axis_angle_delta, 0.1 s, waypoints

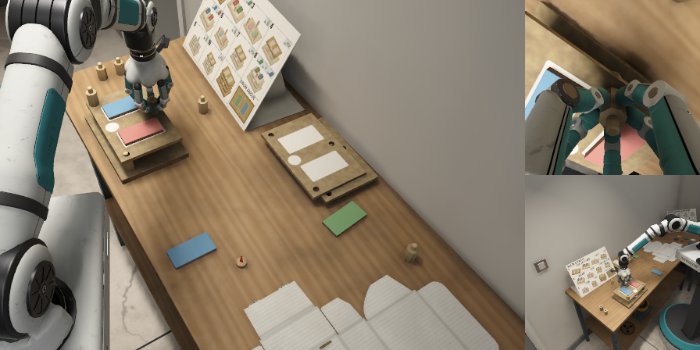R 242 654 100, 0 0 -100, 8 -100 0, 22, tips 0 -19 146, 18 -6 146, 12 15 146, -11 15 146, -18 -6 146. Base. Camera 306 -334 984, 15 62 -77, 98 -19 4

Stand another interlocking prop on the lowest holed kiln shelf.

position: 0.0 0.0 -0.2; rotation: -0.19 -0.68 -0.71 0.5; gripper: 0.7; thumb: 0.0 0.0 -0.1; index: -0.1 0.1 -0.1; middle: -0.1 -0.1 -0.1; ring: 0.1 -0.1 0.0; little: 0.1 0.0 -0.1
base: 0.0 0.0 0.0
